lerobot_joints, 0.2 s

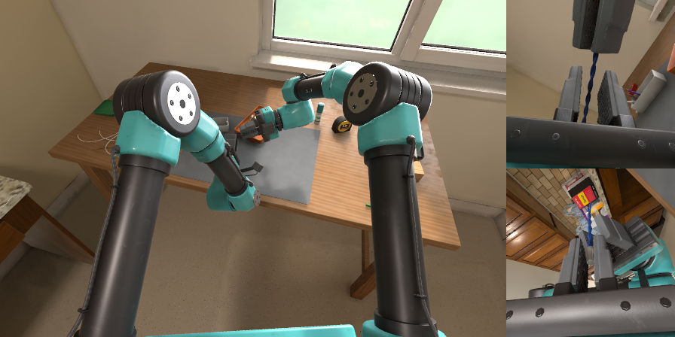R joints -4 56 72 59 75 167, 679 -7 154, -17 96 -23, -28 -27 -92, 11. L joints -19 61 118 3 -107 75, 658 36 139, 91 -14 38, 36 -16 -92, 21. Camera 48 -4 696, 66 -3 -75, -5 -100 0
{"right_j1.pos": -4.4, "right_j2.pos": 56.0, "right_j3.pos": 72.2, "right_j4.pos": 59.3, "right_j5.pos": 75.3, "right_j6.pos": 166.8, "right_grip.pos": 12, "left_j1.pos": -19.4, "left_j2.pos": 61.2, "left_j3.pos": 118.3, "left_j4.pos": 3.3, "left_j5.pos": -107.4, "left_j6.pos": 74.9, "left_grip.pos": 23}

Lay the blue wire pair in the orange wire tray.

{"right_j1.pos": -4.5, "right_j2.pos": 56.0, "right_j3.pos": 72.2, "right_j4.pos": 59.2, "right_j5.pos": 75.3, "right_j6.pos": 159.5, "right_grip.pos": 0, "left_j1.pos": -19.5, "left_j2.pos": 60.6, "left_j3.pos": 118.9, "left_j4.pos": 3.5, "left_j5.pos": -105.8, "left_j6.pos": 75.5, "left_grip.pos": 23}
